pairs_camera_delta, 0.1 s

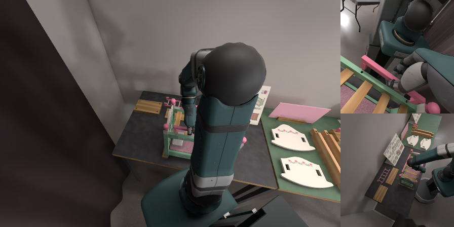R 108 76 652, 20 64 74, -19 77 -61, 7, tips 16 34 124, 21 56 125, 4 56 125. Base. Camera 895, 0 -64 -77

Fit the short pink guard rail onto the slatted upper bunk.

position x=+2 y=+3 z=+2 rotation rx=+1.0 ry=-0.7 rz=-0.1 grip=-7 thumb thumb_x=+1 thumb_y=+14 thumb_z=-5 index index_x=-1 index_y=-8 index_z=-3 middle middle_x=+0 middle_y=-7 middle_z=-3 | base forward=+0 left=+0 turn_left=+0.0
